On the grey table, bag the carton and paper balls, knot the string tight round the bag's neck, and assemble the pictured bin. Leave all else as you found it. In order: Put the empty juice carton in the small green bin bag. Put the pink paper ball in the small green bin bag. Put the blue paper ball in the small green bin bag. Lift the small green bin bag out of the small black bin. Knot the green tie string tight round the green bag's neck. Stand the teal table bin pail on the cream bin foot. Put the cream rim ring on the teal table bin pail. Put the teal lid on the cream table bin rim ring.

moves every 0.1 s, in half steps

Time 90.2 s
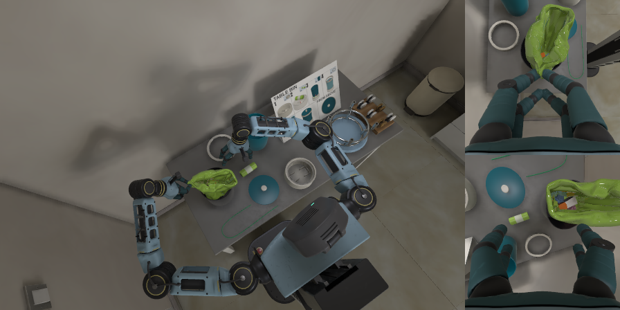C566 R479746355481597486407478471110t519436632i519562632m481563631r481438632e561720363 L426746322542587526553500415000t518506633i519491633m481495632r481504632e419723236

R529510514472532519500 L506496500
R529510514472532519500
R527510513472532519500
R525512514472532519500
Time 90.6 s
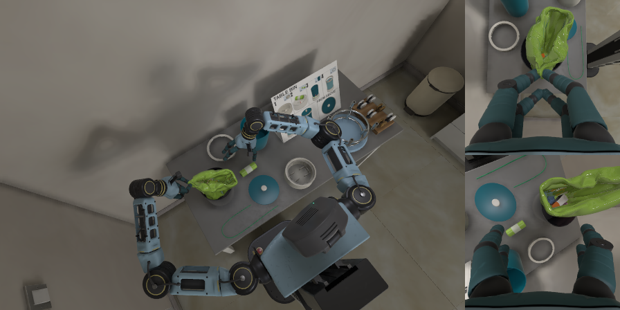C566 R483748357467591475407464494112t519434631i519566631m481566631r481434631e572727367 L426746322542587526553500415000t518506633i519491633m481495632r481504632e419723236

R524516512472532519500
R524518510472532519500
R521520508472532519500
R519522509467528516500e553536497
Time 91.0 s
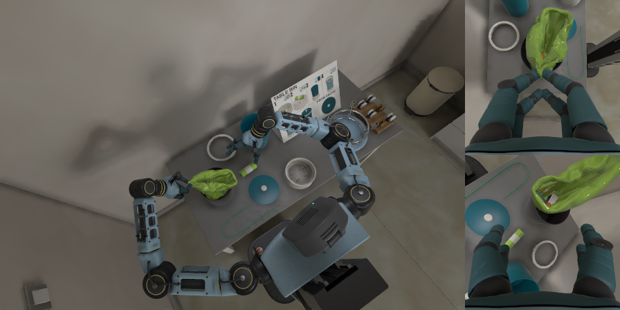C566 R486750359451582469413455519112t519434631i519566631m481566631r481434631e584735368 L426746322542587526553500415000t518506633i519491633m481495632r481504632e419723236

R517524508464524513500
R514526506460520512500
R512528505460520512500
R510532505460520512500
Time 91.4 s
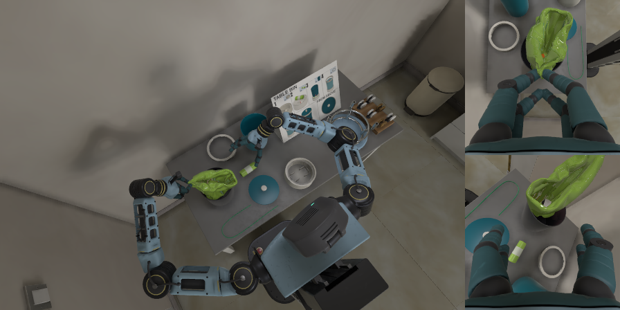C566 R488754360442571460419456539112t519434631i519566631m481566631r481434631e592742366 L426746322542587526553500415000t518506633i519491633m481495632r481504632e419723236

R509534503460520512500
R509534502460520512500
R509536502460520512500
R507536502460520512500
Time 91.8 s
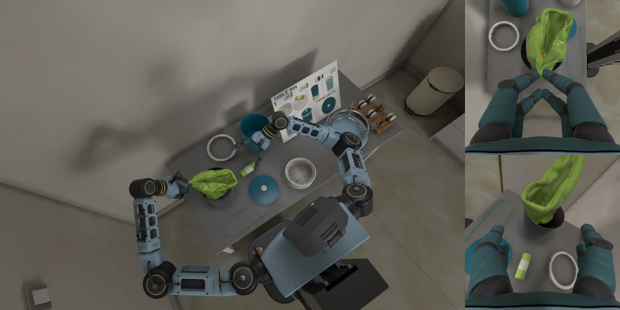C566 R489760361431553451429464561112t519434631i519566631m481566631r481434631e598749363 L426746322542587526553500415000t518506633i519491633m481495632r481504632e419723236

R507536502460520512500
R504536501459522510500
R503536497459520510500
R496534495459518510500
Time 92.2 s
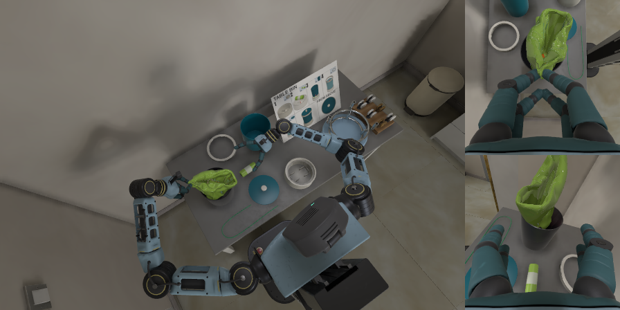C566 R490766361423539449439475575112t519434631i519566631m481566631r481434631e603757359 L426746322542587526553500415000t518506633i519491633m481495632r481504632e419723236

R489534491459514510500
R479534485457510511500
R473532481459508510500
R481522485471506507500
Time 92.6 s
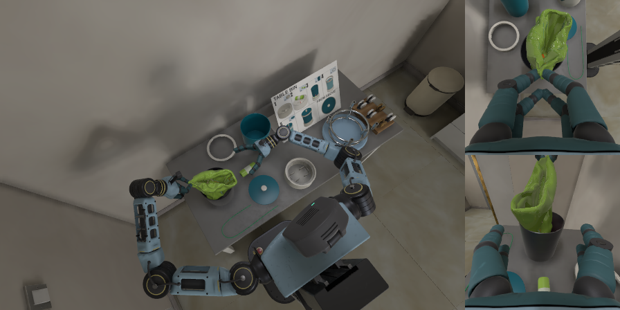C566 R486772359417519448446495584112t519434631i519566631m481566631r481434631e601765354 L426746322542587526553500415000t518506633i519491633m481495632r481504632e419723236

hold
R499502496
hold
R502500499500500500500
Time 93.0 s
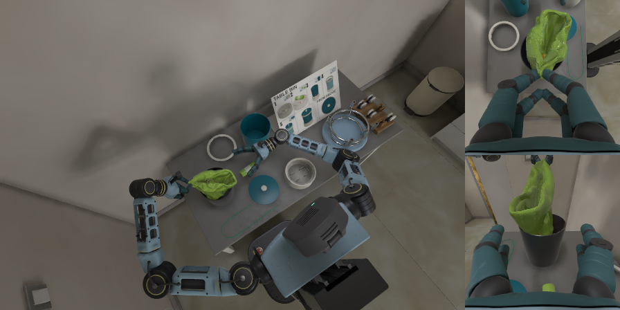C566 R485774358416514448448499585112t519434631i519566631m481566631r481434631e600767352 L426746322542587526553500415000t518506633i519491633m481495632r481504632e419723236

hold
R501500496 L502496499
R493502483 L501480498
R482504468e492502500 L499462496
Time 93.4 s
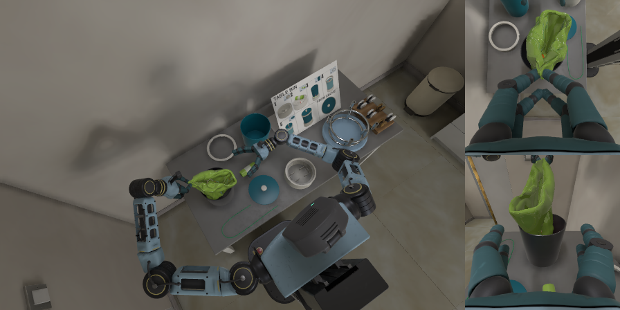C566 R484774357416514448448500585112t519434631i519566631m481566631r481434631e600767352 L426745322542587526553500415000t518506633i519491633m481495632r481504632e419722237

R473506458498500501500 L499450496
R467506453 L499450496502502499500
R462504455 L499456496
R458502456 L499462496
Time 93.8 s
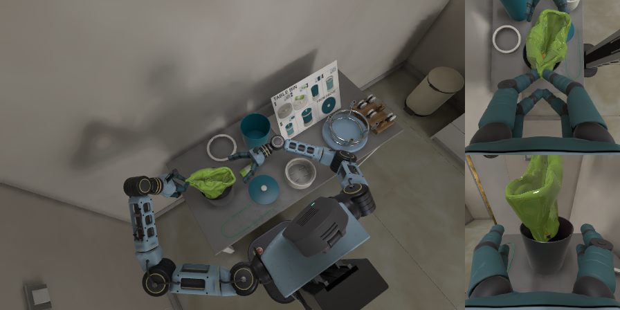C566 R480775351416514448448500585112t519434631i519566631m481566631r481434631e597768352 L426738321542587526552500415000t518506633i519491633m481495632r481504632e419720239

R452502458 L501466498500500500500
R450502458 L501470498
R449500461 L504476499
R447500461 L506482500
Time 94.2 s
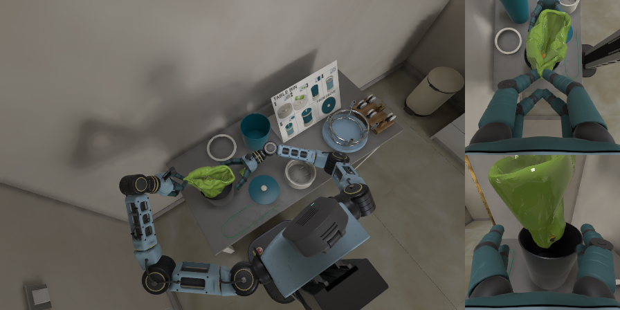C566 R470776343416513448447500585112t519434631i519566631m481566631r481434631e590770351 L425731321542587527552500415000t518506633i519491633m481495632r481504632e419719240

R446500464 L509490503
R444500466e446496501 L512494505
R443498469 L514498506
R443498469 L517500508
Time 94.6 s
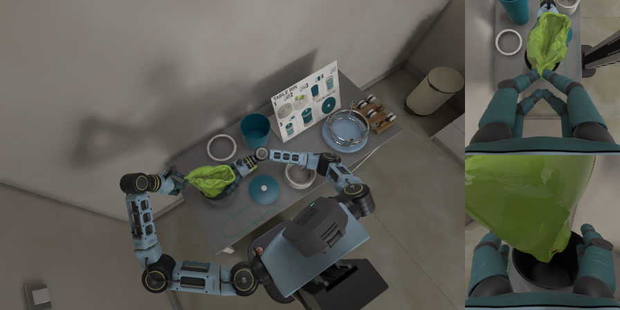C566 R459776337416513448447500585112t519434631i519566631m481566631r481434631e581770351 L427730322542587527552500415000t518506633i519491633m481495632r481504632e419718241

R445498468 L517502508
R445498468 L516502506
R443498469 L516502506
R445498470 L514502506
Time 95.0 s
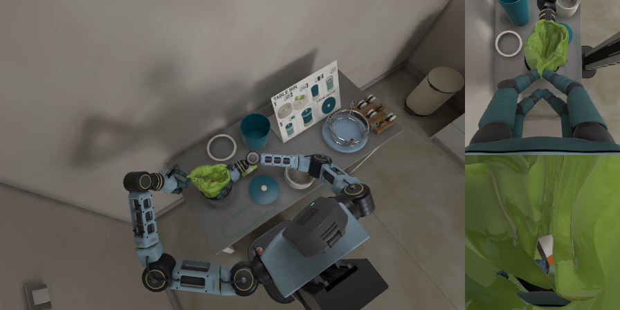C566 R449776331416513448447500585112t519434631i519566631m481566631r481434631e571770349 L429731323542587527552501415000t518506633i519491633m481495632r481504632e419718242

R462498478
L507500502
hold
hold
